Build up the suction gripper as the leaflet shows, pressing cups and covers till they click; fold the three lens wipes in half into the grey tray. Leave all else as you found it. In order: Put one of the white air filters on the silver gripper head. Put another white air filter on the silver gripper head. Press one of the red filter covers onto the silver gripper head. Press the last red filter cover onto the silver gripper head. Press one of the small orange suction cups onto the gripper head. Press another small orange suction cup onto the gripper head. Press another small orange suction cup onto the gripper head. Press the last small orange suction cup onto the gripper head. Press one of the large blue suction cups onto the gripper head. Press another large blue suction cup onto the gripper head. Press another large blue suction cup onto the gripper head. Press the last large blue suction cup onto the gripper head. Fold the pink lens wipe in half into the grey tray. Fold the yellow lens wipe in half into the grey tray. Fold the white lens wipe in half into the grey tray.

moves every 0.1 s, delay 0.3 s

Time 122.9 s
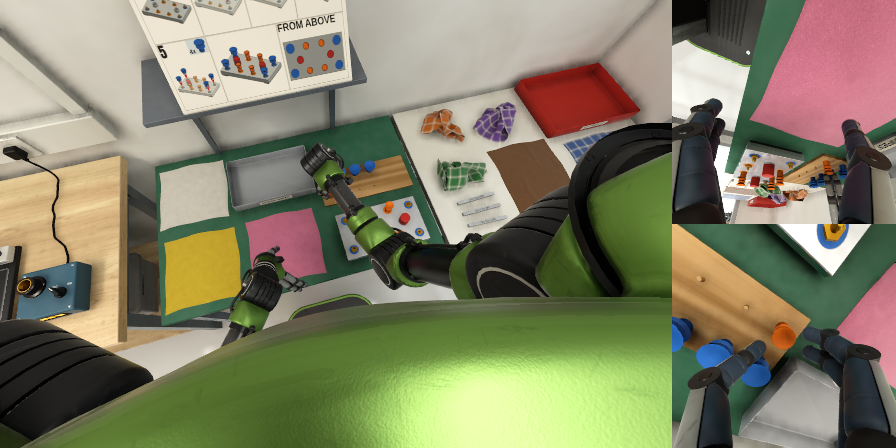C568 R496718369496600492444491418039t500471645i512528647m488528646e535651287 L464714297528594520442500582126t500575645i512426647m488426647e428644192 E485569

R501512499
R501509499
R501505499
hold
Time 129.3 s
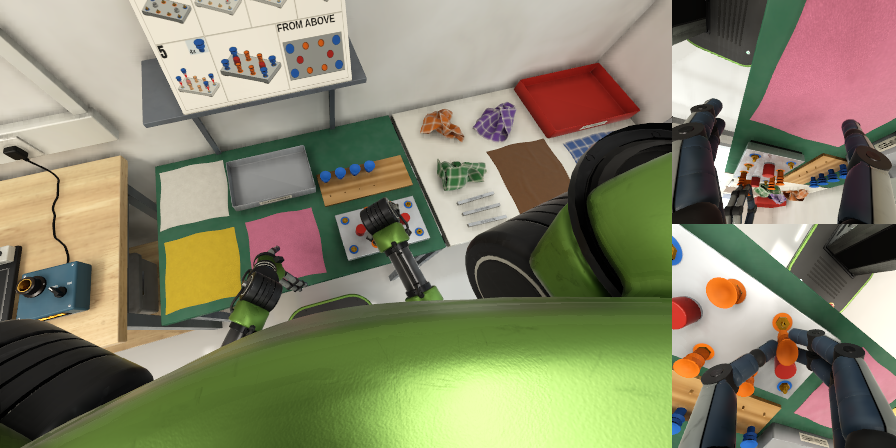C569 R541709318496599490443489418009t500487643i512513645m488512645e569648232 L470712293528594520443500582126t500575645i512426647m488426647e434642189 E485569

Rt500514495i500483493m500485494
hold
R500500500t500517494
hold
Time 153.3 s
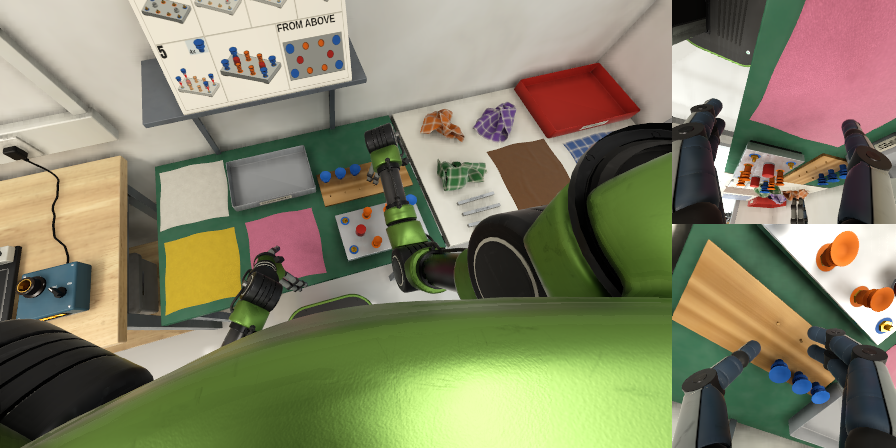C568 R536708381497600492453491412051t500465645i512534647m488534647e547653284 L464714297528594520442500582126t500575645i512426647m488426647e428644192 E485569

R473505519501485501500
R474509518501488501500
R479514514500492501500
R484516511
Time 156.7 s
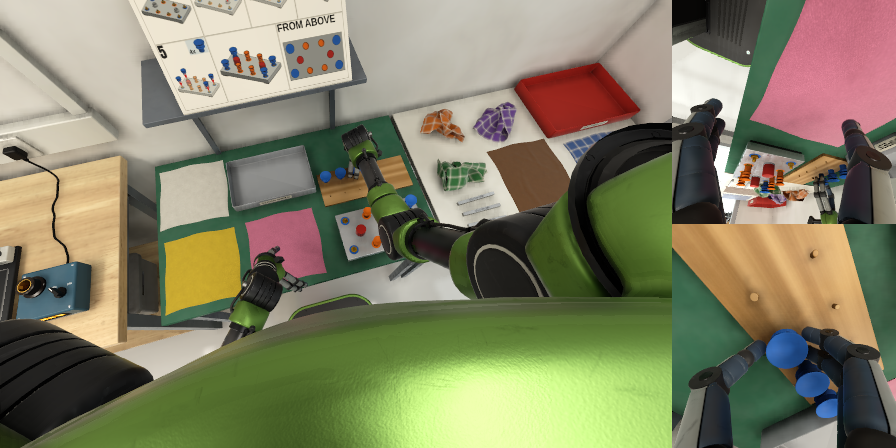C568 R519725394499600491480491402038t500472645i512528647m488526647e540647301 L464714297528594520442500582126t500575645i512426647m488426647e428644192 E485569

Rt500517494i500487496m500486495
Rt500527487i500479491m500478490
Rt500530485i500476490m500476489
Rt500529486i500476491m500475490
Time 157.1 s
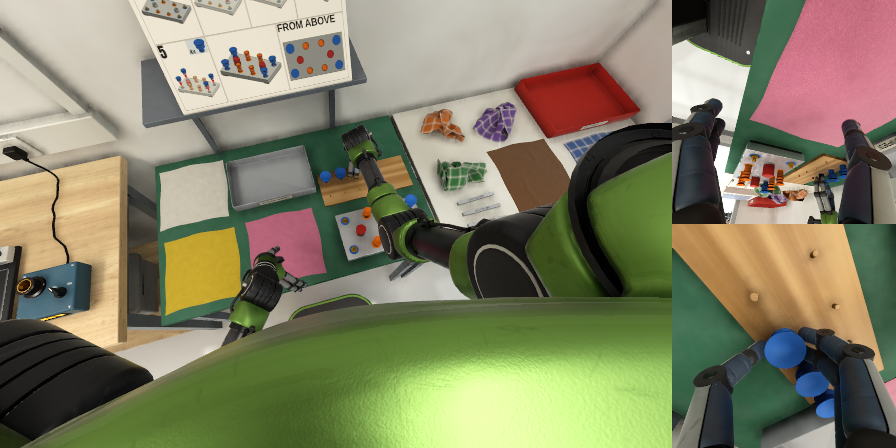C568 R519725394499600491480491402030t500475646i512524647m488522648e540647301 L464714297528594520442500582126t500575645i512426647m488426647e428644192 E485569

hold
Rt500525488i500477491
Rt500524489
hold
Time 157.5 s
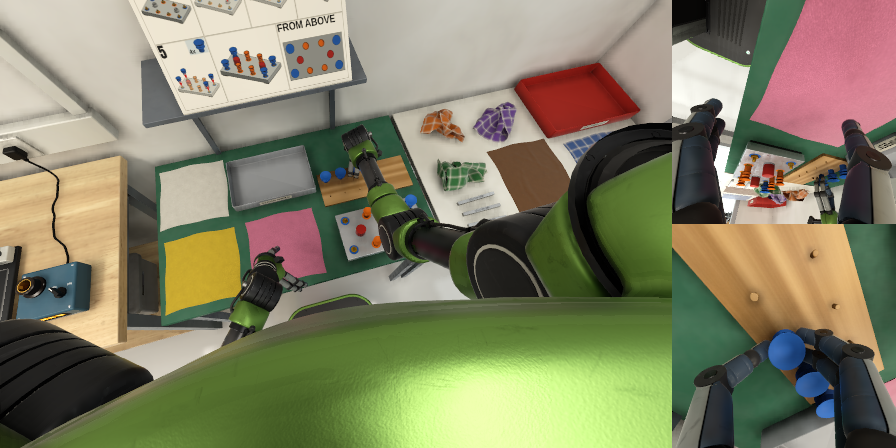C568 R519725394499600491480491402022t500481643i512521645m488519646e540647301 L464714297528594520442500582126t500575645i512426647m488426647e428644192 E485569

hold
R500497500
R500495500
R500491499
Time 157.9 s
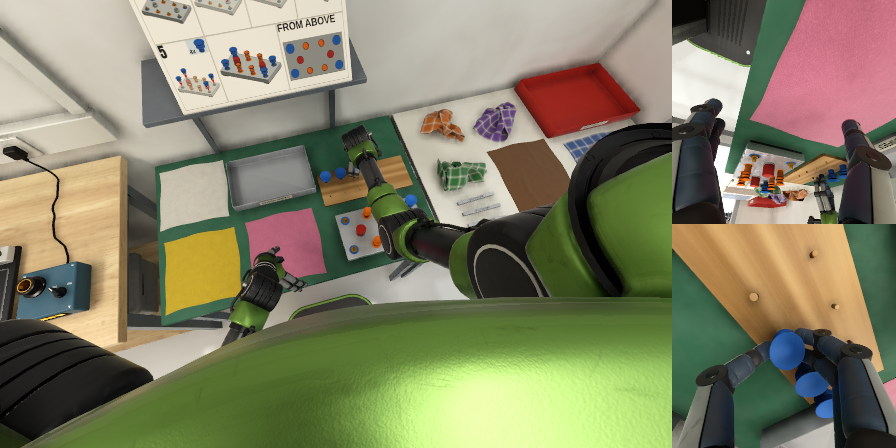C568 R519725394499600491480491402019t500482643i512520645m488517646e540647301 L464714297528594520442500582126t500575645i512426647m488426647e428644192 E485569

R500488499
R501483499
R501479499
R502474498
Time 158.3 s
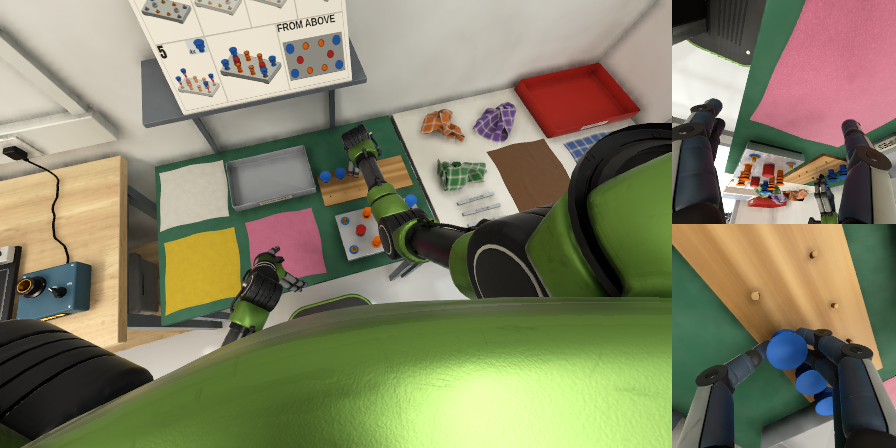C568 R519724394499600491480491402021t500482643i512520646m488518646e540647301 L464714297528594520442500582126t500575645i512426647m488426647e428644192 E485569

R503470496
R506470492500501500500
R509471488500502500500
R513475484500504500500
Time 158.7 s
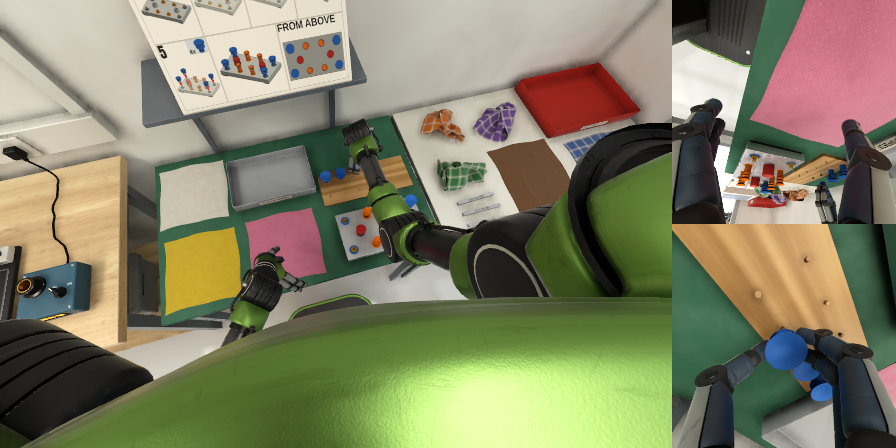C568 R519718394498600491480491402023t500480644i512521646m488519646e540648300 L464714297528594520442500582126t500575645i512426647m488426647e428644192 E485569

R517479481499505500500
R520486478499506500500
R522493476499506500500
R522498474500506500500
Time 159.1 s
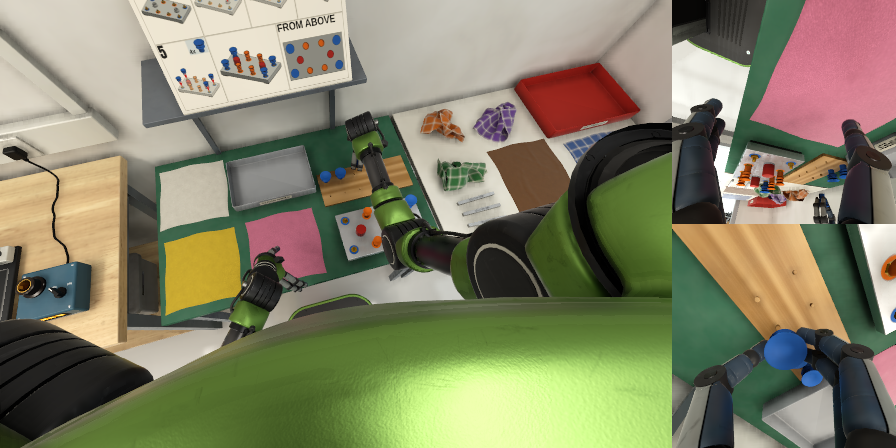C568 R521709392498600492479492403024t500479644i512522646m488519647e542650295 L464714297528594520442500582126t500575645i512426647m488426647e428644192 E485569

R523499474500506500500
R523500473500506500500
R523499473499506500500
R523500473499506499500
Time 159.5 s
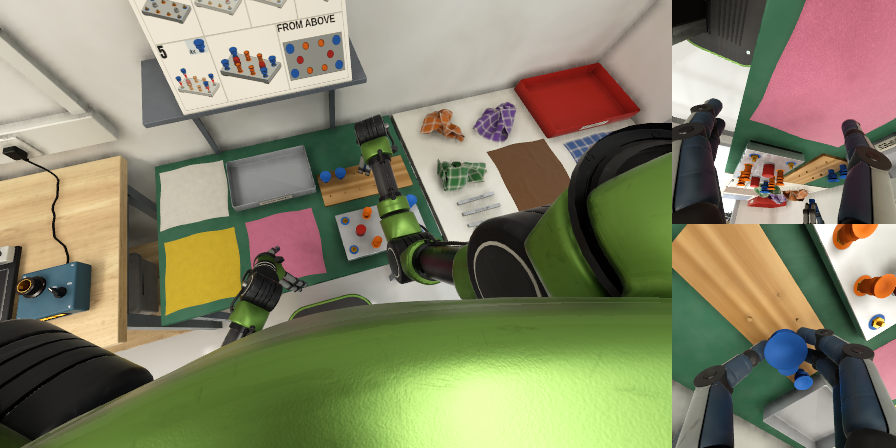C568 R528705384497600492471491405025t500479644i512522646m488520647e545652288 L464714297528594520442500582126t500575645i512426647m488426647e428644192 E485569

R523499474499506499500
R523500474500506499500
R523499474500506500500
R523500473500506500500
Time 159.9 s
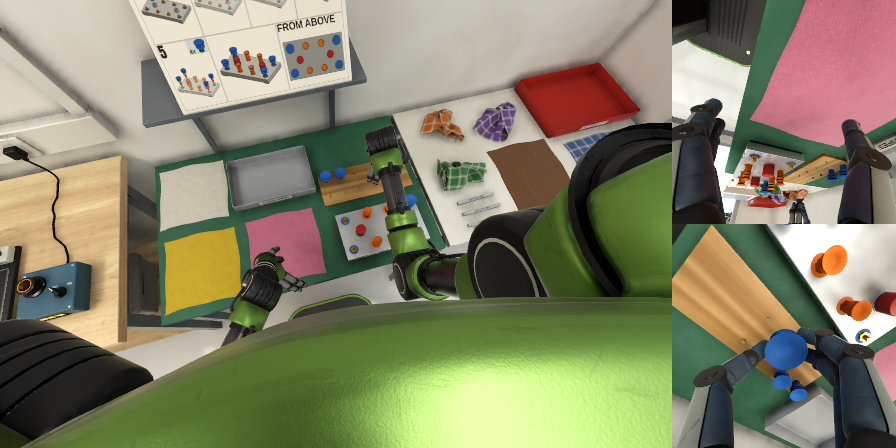C568 R536705375497600491465491407026t500478644i512522646m488520647e548655279 L464714297528594520442500582126t500575645i512426647m488426647e428644192 E485569

R523499473500506500500
R523499473500506500500
R523499474500506500500
R523500474499506500500m500475488
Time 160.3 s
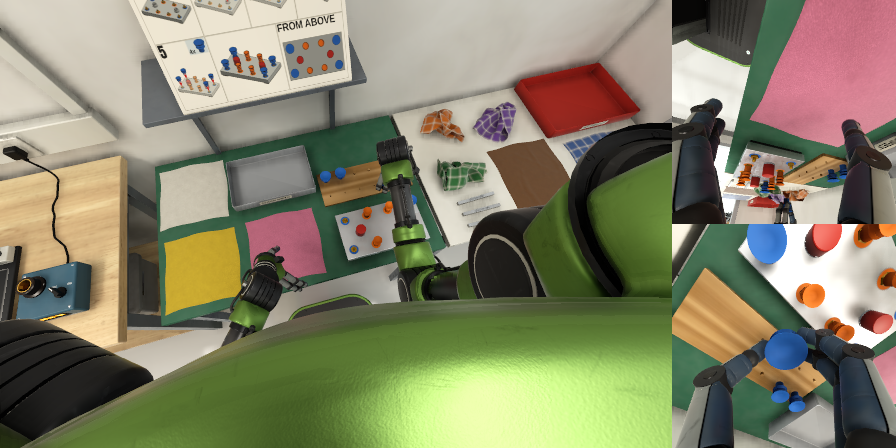C568 R543705368497600492459491409026t500478644i512522646m488520647e550656270 L464714297528594520442500582126t500575645i512426647m488426647e428644193 E485569

R523500474499506499500
R523500474499506499500
R523500473500506499500
R523500473500506500500
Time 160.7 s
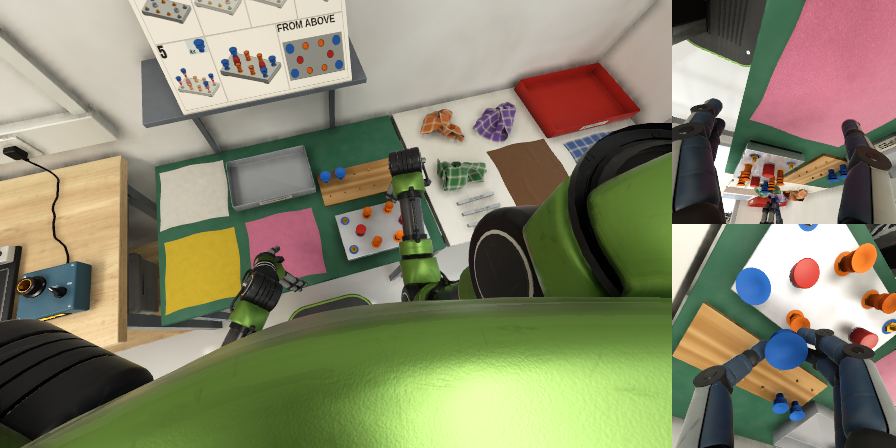C568 R551705358496600492452491413026t500478644i512522646m488520647e551656262 L464714297528594520442500582126t500575645i512426647m488426647e428644193 E485569

R523499473500506500500
R523499474500505500500
R522500474500505500500
R522501474500505499500
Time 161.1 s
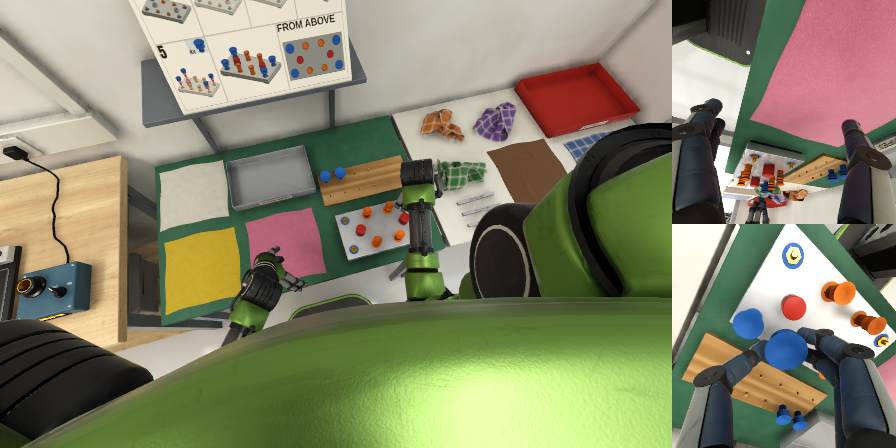C568 R559705349495600492446491416026t500478644i512522646m488520646e551655253 L464714297528594520442500582126t500575645i512426647m488426647e428644193 E485569

R522504474499506499500
R521508476499505499500
R519513479500504500500
R514518483
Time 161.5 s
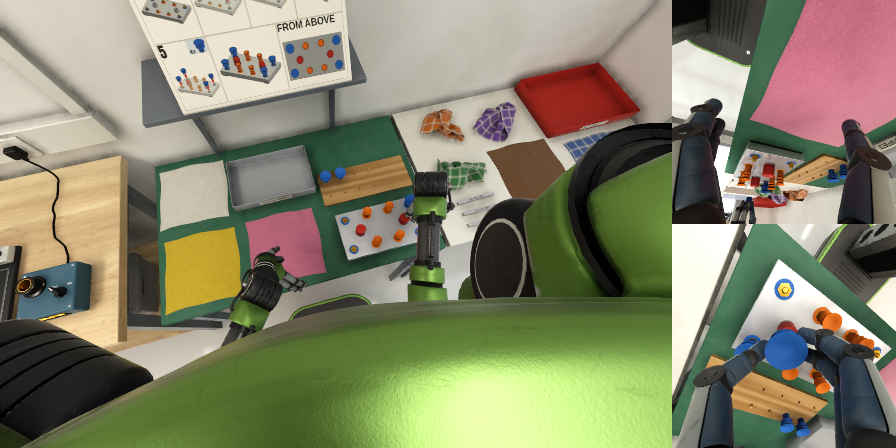C569 R572702337495600492441491420026t500478644i512522646m488520646e555652242 L470712293528594520443500582126t500575645i512426647m488426647e434642189 E485569

R510520488
R505519493
R503516497
R501512499
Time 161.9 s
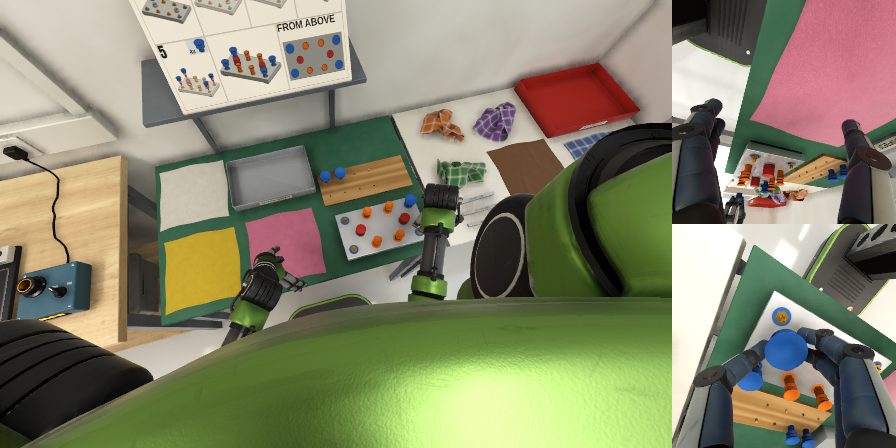C569 R579706329494600492437490423026t500478644i512522646m488520646e551651236 L470712293528594520443500582126t500575645i512426647m488426647e434642189 E485569

R501508500
hold
hold
hold
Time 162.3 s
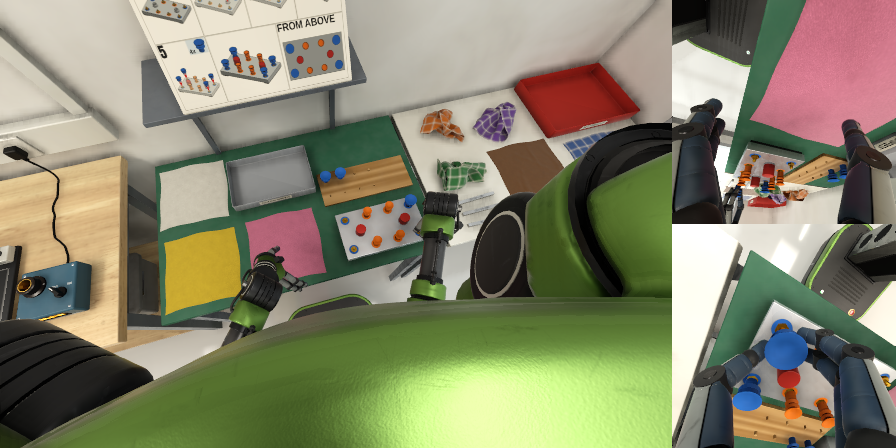C569 R580712328494600492436490423026t500478644i512522646m488520646e551650235 L470712293528594520443500582126t500575645i512426647m488426647e434642189 E485569

R499502499500500498500
R499504500500500496500
hold
R499502500
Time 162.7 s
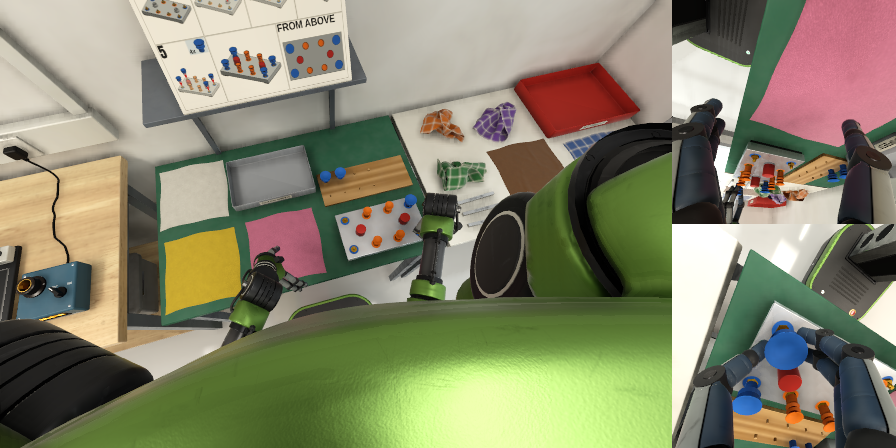C569 R580713328495600492436491423026t500478644i512522646m488520646e551650235 L470712293528594520443500582126t500575645i512426647m488426647e434642189 E485569

R500502499
R500502499
R500503499
R500504499
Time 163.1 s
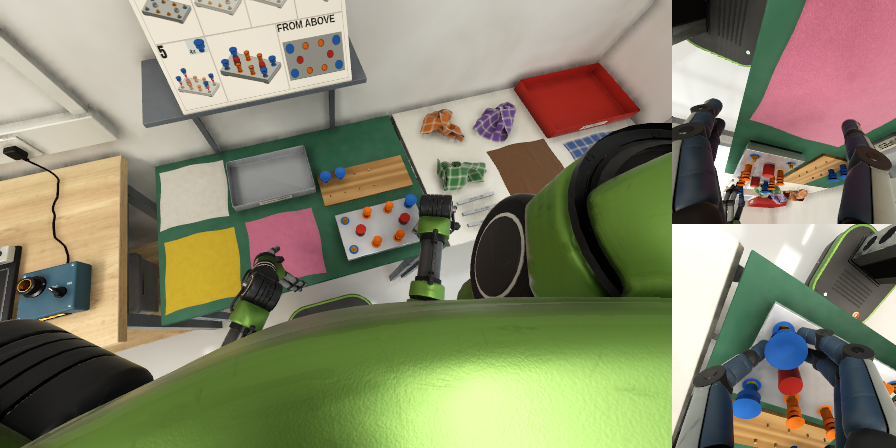C569 R580714328498600492436493423026t500478644i512522646m488520646e551650235 L470712293528594520443500582126t500575645i512426647m488426647e434642189 E485569

R500504500
R500504500
R500504500
R500505500
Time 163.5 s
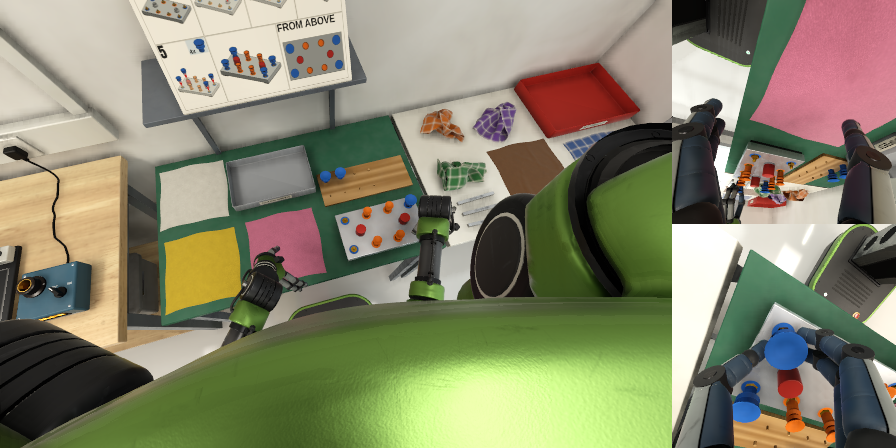C569 R580715328498600492436493423026t500478644i512522646m488520646e551650235 L470712293528594520443500582126t500575645i512426647m488426647e434642189 E485569

R500505500
R500505500
R500506499
R500507499
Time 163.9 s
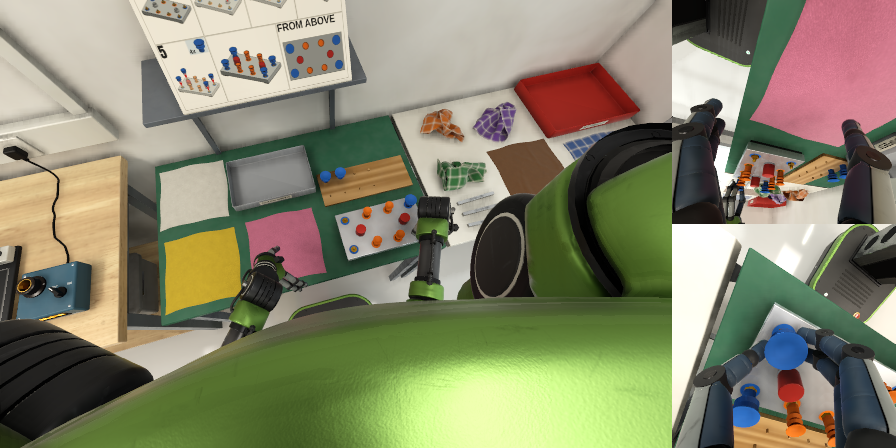C569 R580717328498600492436493423026t500478644i512522646m488520646e551650235 L470712293528594520443500582126t500575645i512426647m488426647e434642189 E485569

R500509499
R500510499
R500511499
R500511499t500528487m500475491
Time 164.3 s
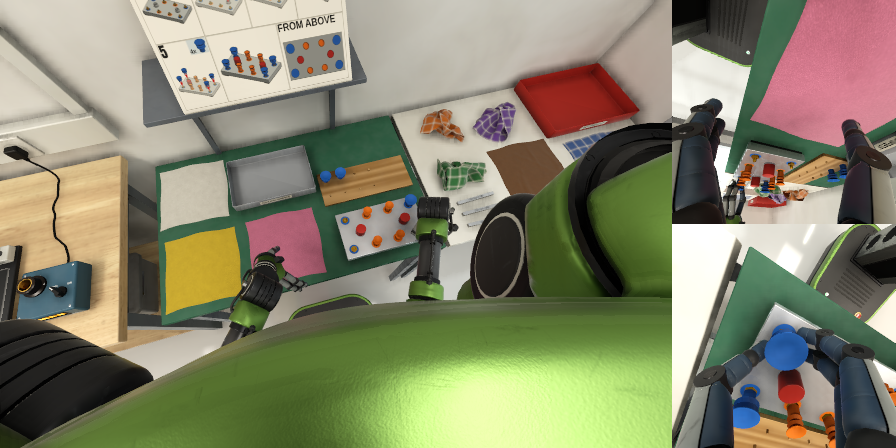C569 R580717328498600493436493423026t500478644i512522646m488520646e552650236 L470712294528594520443500582126t500575645i512426647m488426647e434642190 E485569

hold
R500511499
hold
hold
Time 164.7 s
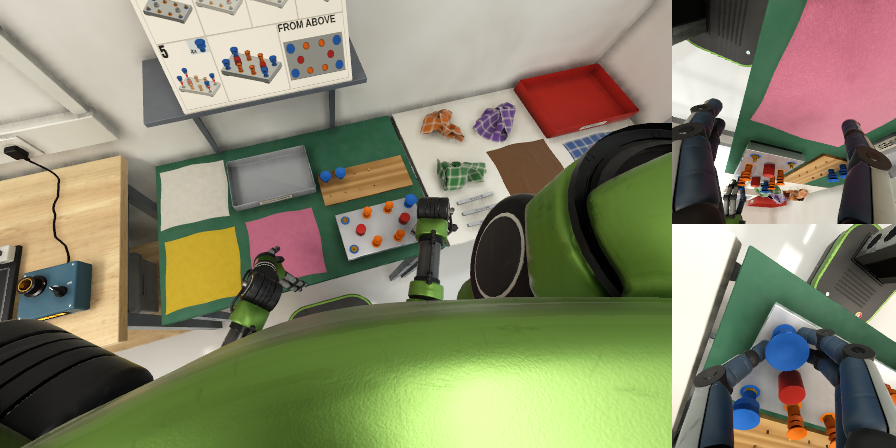C569 R569719332498600493437494423025t500479644i512523646m488521646e541651239 L458713296528594520442500581126t500575645i512426647m488426647e423643192 E485569

R500506499500500500500
Rt500520490i500482493
hold
R500498500
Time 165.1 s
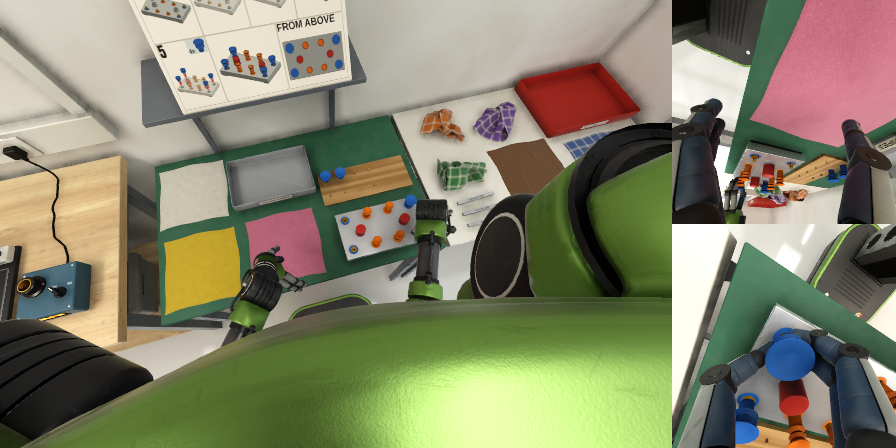C568 R574723332498600492436492423009t500488641i512515644m488512644e546653240 L464714297528594520442500582126t500575645i512426647m488426647e428644193 E485569

Rt500511496i500490497m500492497
Rt500500499i500499500m500499500
Rt500499500i500501500m500501500
Rt500498500i500502500m500502500
Rt500498500i500503500m500503500
hold
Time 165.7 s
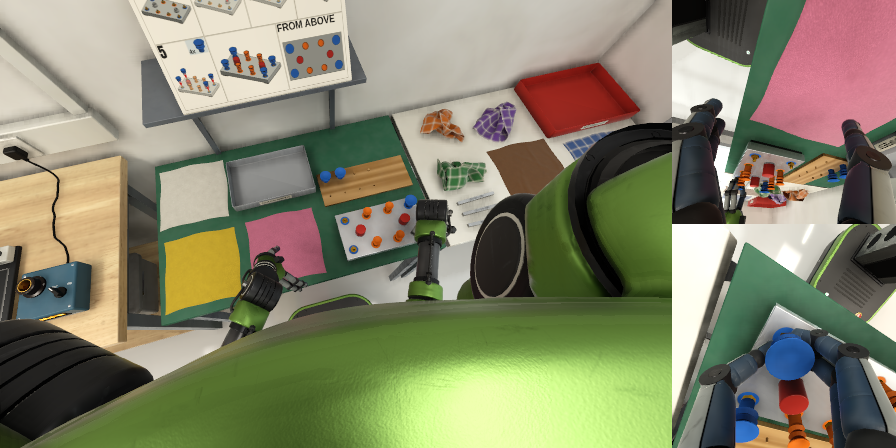C569 R580721328498600492436493424012t500485642i512517645m488513645e551650235 L469712293528594520443500582126t500575645i512426647m488426647e433642189 E485569

Rt500498499i500501499m500502499
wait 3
Rt500501500
hold
hold
R500499500t500493503i500507501m500508502
R500498500t500489504i500509502m500510503
R500497500t500488503i500511502m500512502
R500497499t500493502i500505501m500507501
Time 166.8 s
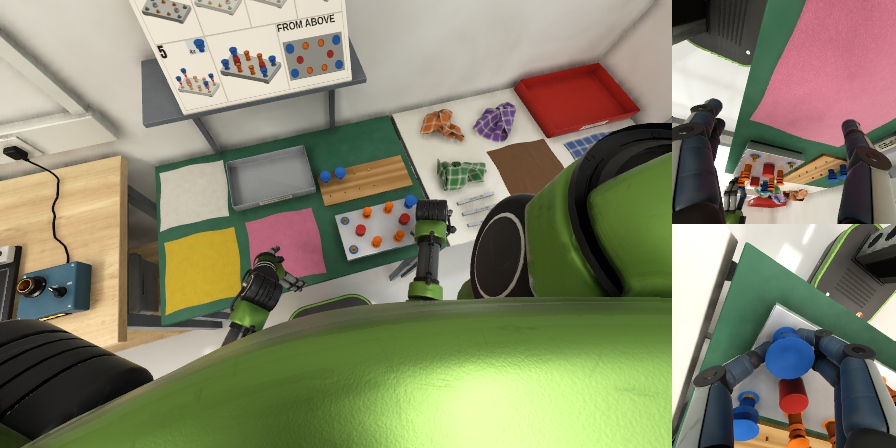C569 R580721328498600492436493424019t500483641i512520644m488517644e551650235 L470712293528594520443500582126t500575645i512426647m488426647e434642189 E485569

R500497499t500492501i500506501m500508501
R500497499m500506500
R501496500
Rt500498500
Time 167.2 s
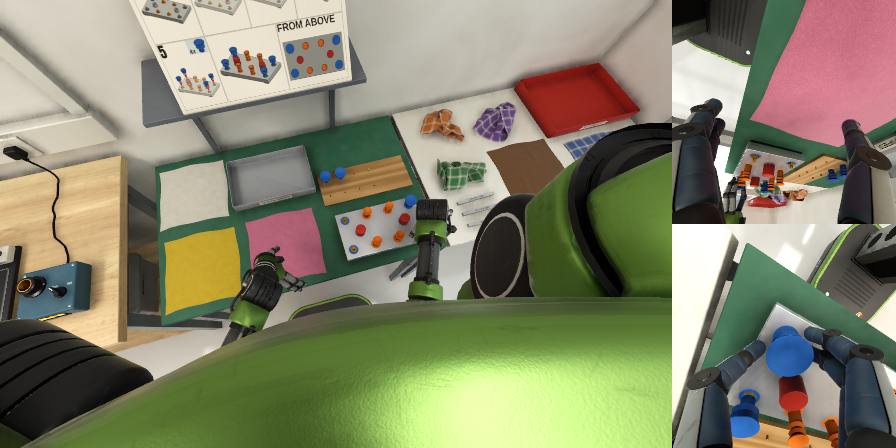C569 R580720328498600492436493424041t500471645i512530646m488529646e551650235 L470712293528594520443500582126t500575645i512426647m488426647e434642189 E485569

R500497500
R500497500
R500496499
hold
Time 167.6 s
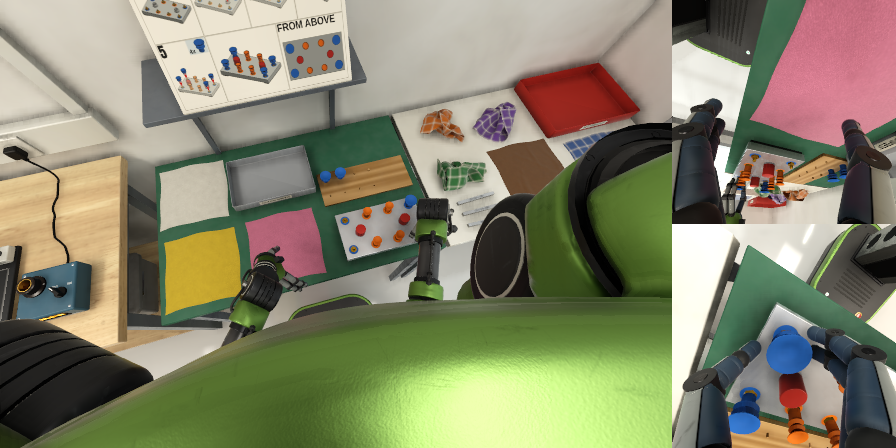C569 R580719328498600492436493424051t500466645i512533647m488534646e551650235 L470712293528594520443500582126t500575645i512426647m488426647e434642189 E485569

R500498499
R500499500
hold
hold
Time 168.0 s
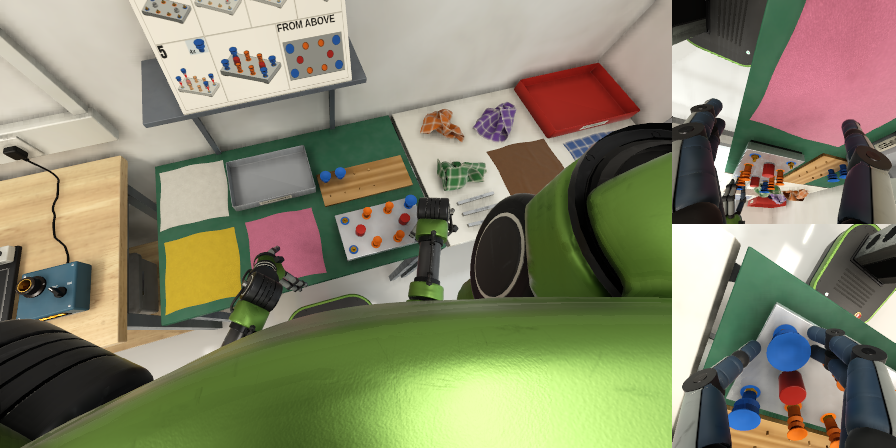C569 R580718328498600492436493424051t500465645i512534647m488534646e551650235 L470712293528594520443500582126t500575645i512426647m488426647e434642189 E485569

R500498500
R500495500
R500490500
R500485499
R498479500
R496476503500499500500
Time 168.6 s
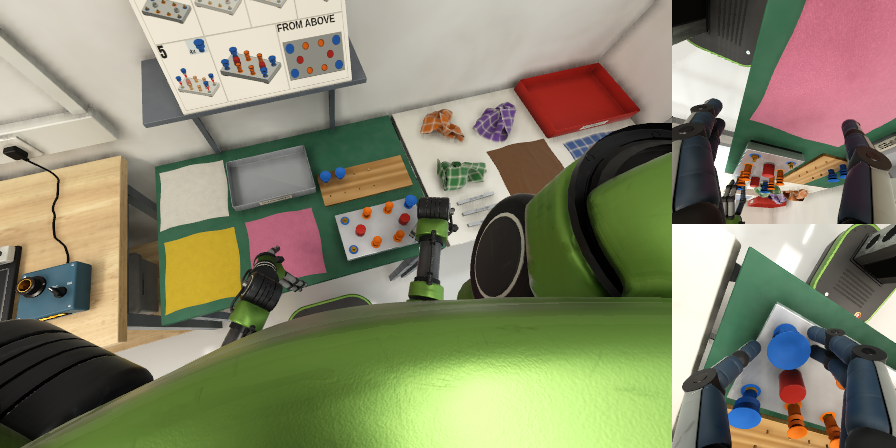C569 R580717328498600492436493424051t500465645i512534647m488534646e551650235 L470712293528594520443500582126t500575645i512426647m488426647e434642189 E485569

R489477509500498500500
R482481515500496500500
R475487521500495500500
R472492523500494501500
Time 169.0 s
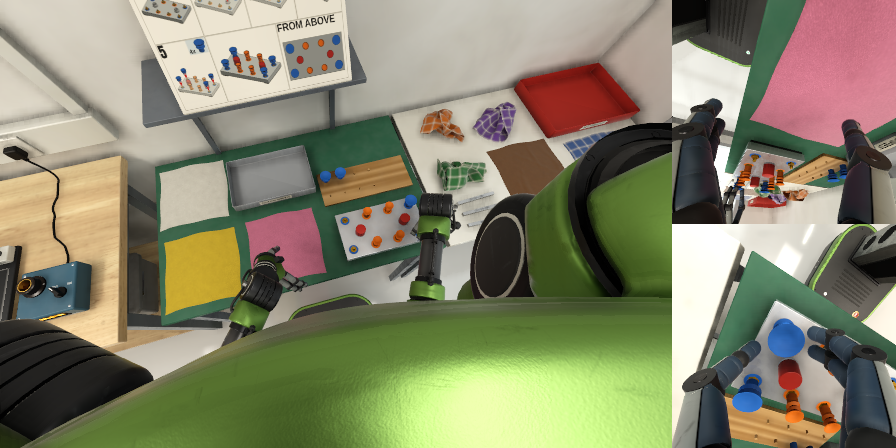C569 R580711328498600493436493423051t500465645i512534647m488534646e551650235 L470712293528594520443500582126t500575645i512426647m488426647e434642189 E485569

R471496524499494501500
R471498524500494501500
R471499524500494501500
R471499524500494501500
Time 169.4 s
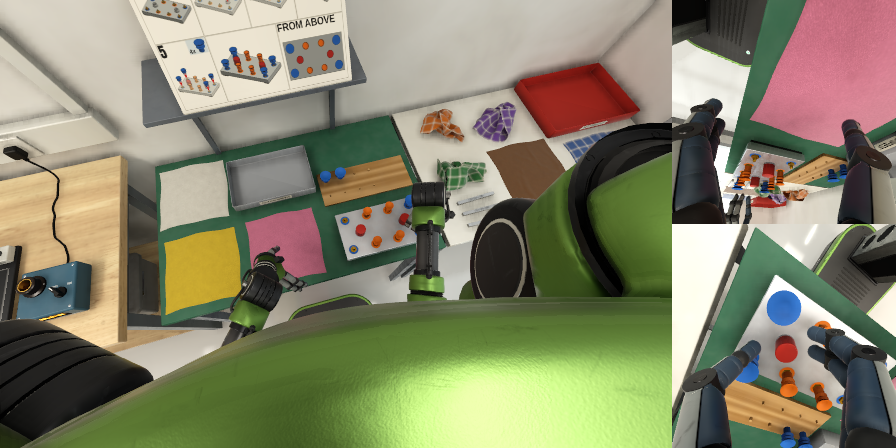C569 R573706334499600493440493420051t500465645i512534647m488534646e555651238 L470712293528594520443500582126t500575645i512426647m488426647e434642189 E485569

R471499524500494501500
R470500524500493501500
R470500524500493501500
R470500524500494501500
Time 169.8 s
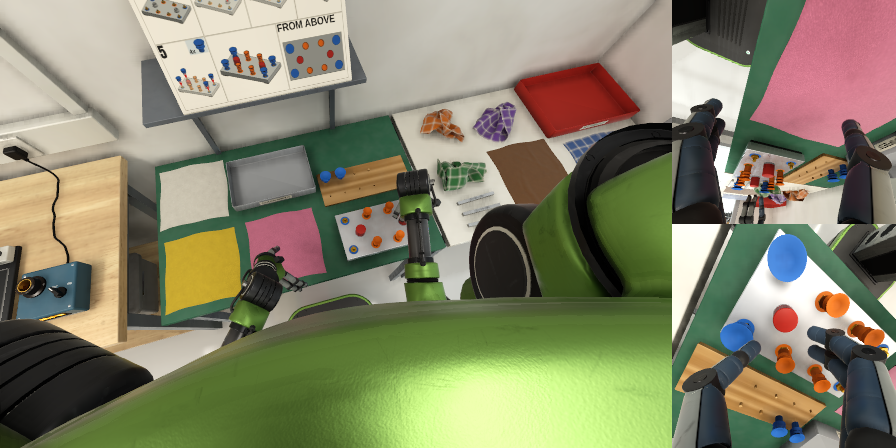C568 R558708345499600492446493416051t500465645i512534647m488534646e551655250 L464714297528594520442500582126t500575645i512426647m488426647e428644193 E485569

R471499524500494501500
R471499524500494501500
R471499524501493501500
R471499524501493501500
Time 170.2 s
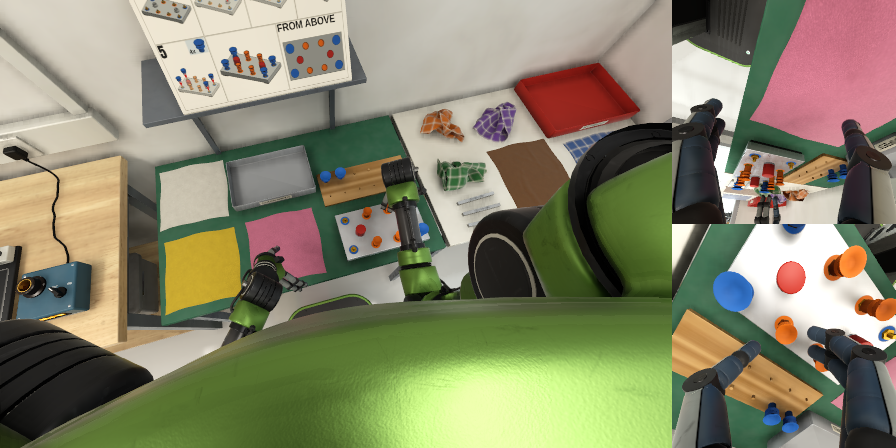C568 R547708355499600492453492412051t500465645i512534647m488534646e552656259 L464714297528594520442500582126t500575645i512426647m488426647e428644193 E485569

R471499524501494501500
R471499523500494501500
R471499523500494501500
R471499524500494501500
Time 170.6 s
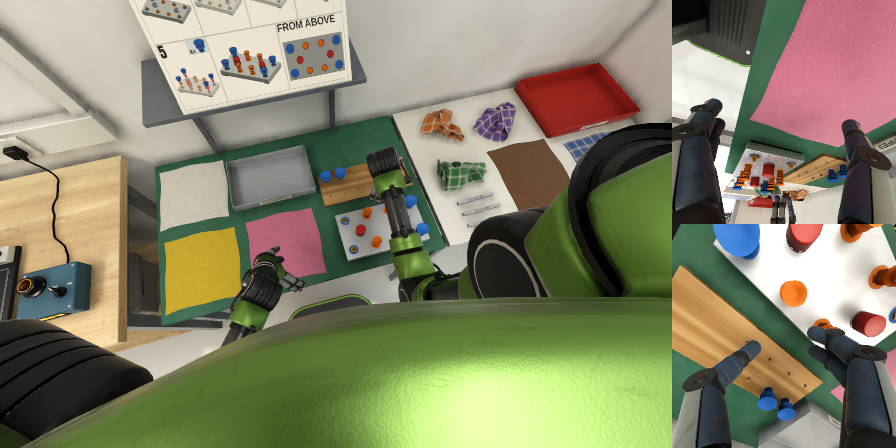C568 R537708363499600492460492409051t500465645i512534647m488534646e550656268 L464714297528594520442500582126t500575645i512426647m488426647e428644193 E485569

R471499524500494501500
R470500524500493501500
R471500523500493501500
R471500523501493501500
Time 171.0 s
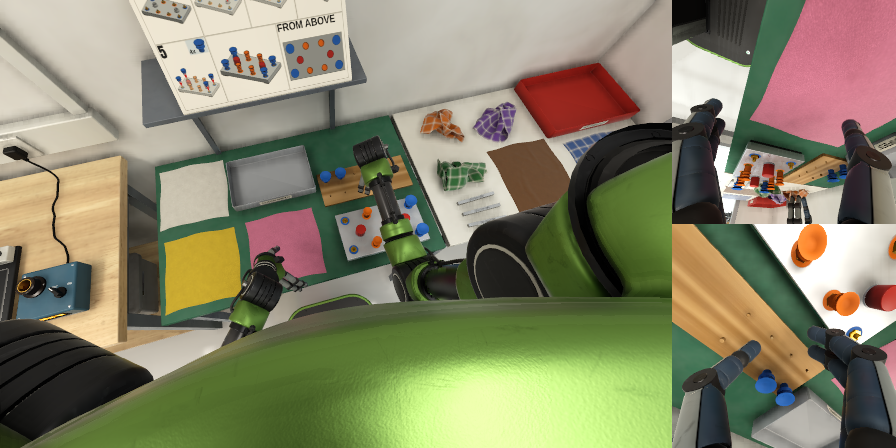C568 R528708370499600491466492407051t500465645i512534647m488534646e547655277 L464714297528594520442500582126t500575645i512426647m488426647e428644193 E485569

R471501523501494501500
R472503522501495501500
R474507521500496501500
R478510518500497501500
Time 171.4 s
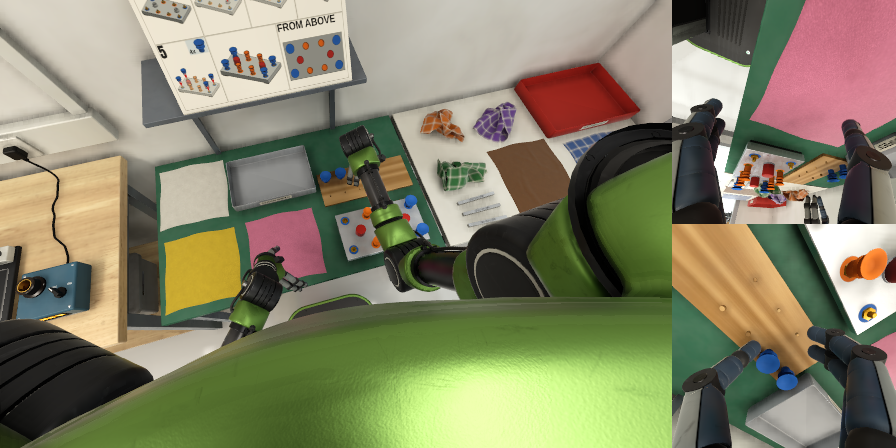C568 R517708379499600491474491404051t500465645i512534647m488534646e543653286 L464714297528594520442500582126t500575645i512426647m488426647e428644192 E485569

R483513514
R489514509
R494512505
R496508502
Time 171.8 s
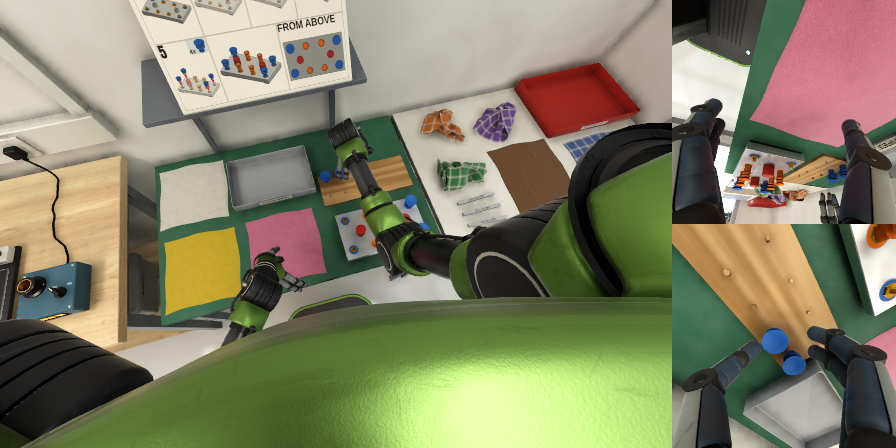C568 R508711387498600491479491403051t500465645i512534647m488534646e538650295 L464714297528594520442500582126t500575645i512426647m488426647e428644192 E485569

hold
hold
R500500500
hold
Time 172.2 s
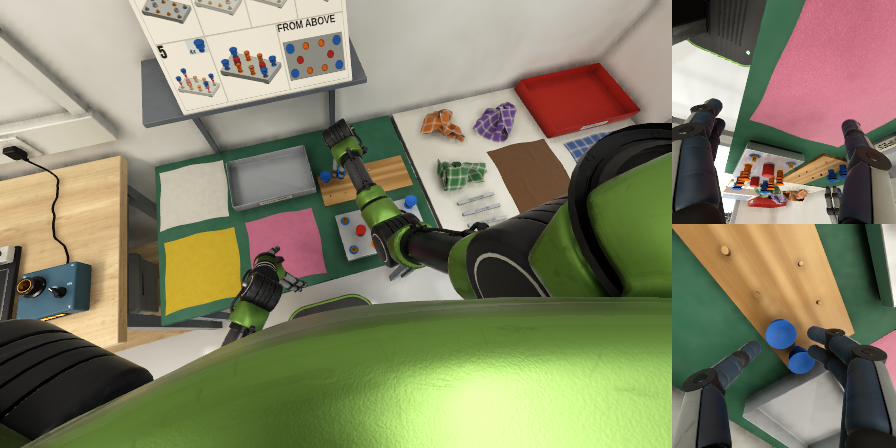C568 R505715389498600491480491403051t500465645i512534647m488534646e536648298 L464714297528594520442500582126t500575645i512426647m488426647e428644192 E485569

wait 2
R501502500
R501504501
R501508501
R501509501
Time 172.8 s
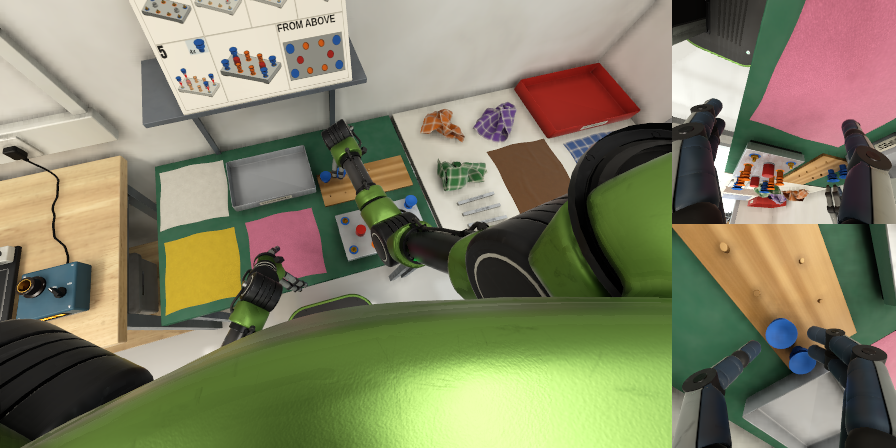C568 R505715390498600491480491402051t500465645i512534647m488534646e536648298 L464714297528594520442500582126t500575645i512426647m488426647e428644192 E485569

R501511500
R500511500
R500512500
R500512499
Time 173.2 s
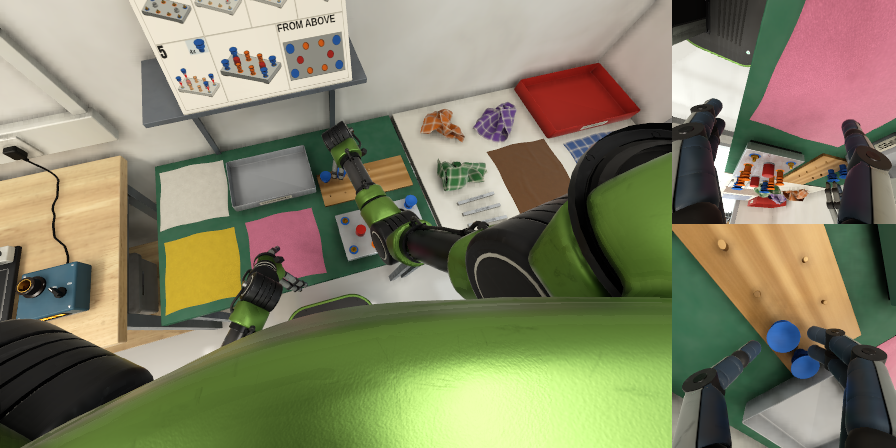C568 R505718390498600491480491403051t500465645i512534647m488534646e536647299 L464714297528594520442500582126t500575645i512426647m488426647e428644192 E485569

R501511499
R501508499
R501505499
hold
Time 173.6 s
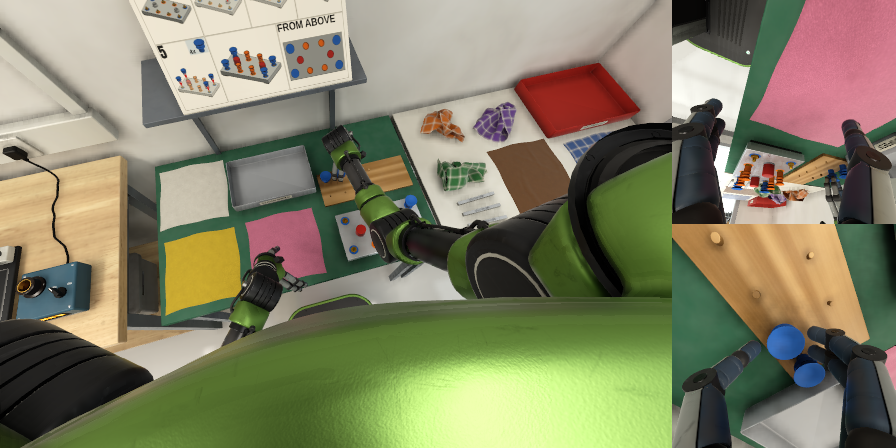C568 R505722390498600491480491402051t500465645i512534647m488534646e535647300 L464714297528594520442500582126t500575645i512426647m488426647e428644192 E485569

hold
hold
hold
hold
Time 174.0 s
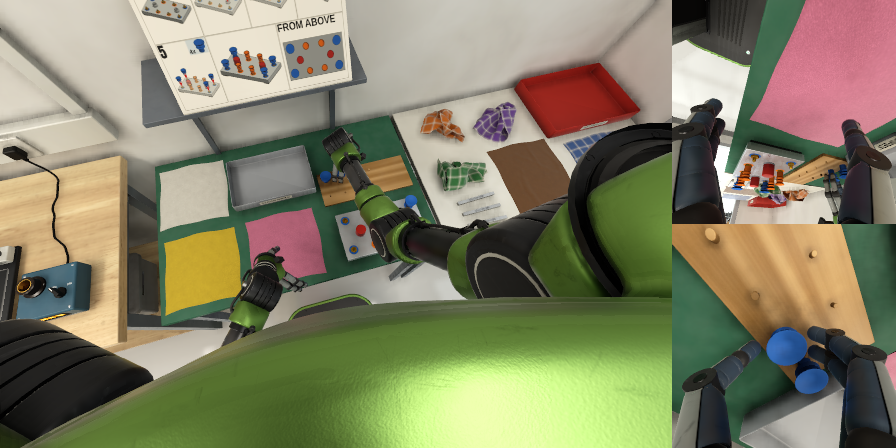C568 R505724390498600491480491402051t500465645i512534647m488534646e535647301 L464714297528594520442500582126t500575645i512426647m488426647e428644192 E485569

Rt500505500i500495500m500495500
hold
Rt500505500i500495500
Rt500505500i500494500m500495500
Rt500505500i500494500m500495500
Rt500505500i500494500m500495500
Rt500505500i500494500m500495500
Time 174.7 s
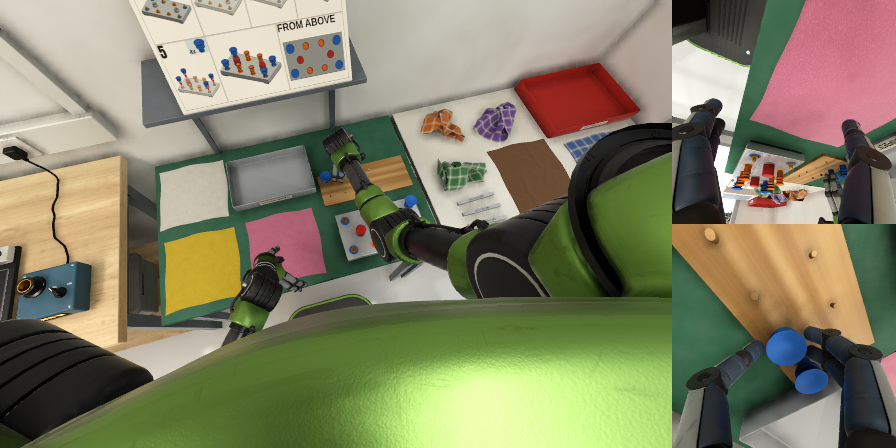C568 R505724390498600491480491402043t500470645i512529647m488530646e535647301 L464714297528594520442500582126t500575645i512426647m488426647e428644192 E485569

Rt500499500i500499499m500495500
Rt500499500i500500499m500495500
Rt500508498i500493498m500496499
Rt500521492i500484495m500489496
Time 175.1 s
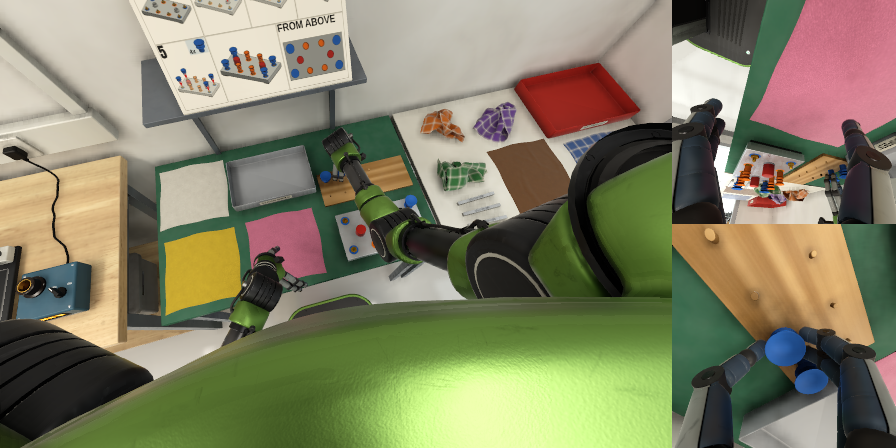C568 R505724390498600491480491402033t500474646i512524647m488525646e535647301 L464714297528594520442500582126t500575645i512426647m488426647e428644192 E485569

Rt500525490i500481494m500486495
Rm500485495
Ri500481493m500484494
Rt500519493i500480493m500483494
